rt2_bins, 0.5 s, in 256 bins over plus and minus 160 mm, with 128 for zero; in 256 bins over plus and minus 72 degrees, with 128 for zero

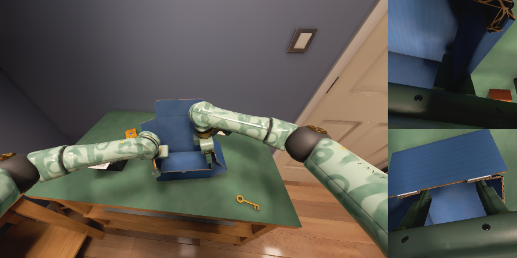R 503 -69 87, -1 -17 -99, -100 -5 2, 70. L 525 150 36, 43 3 -90, -5 100 0, 9. Base. Camera 163 -2 541, 74 -2 -67, -2 -100 0

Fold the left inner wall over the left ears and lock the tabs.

0 128 128 128 128 128 128 91 128 127 127 128 128 128 237 128 128 128
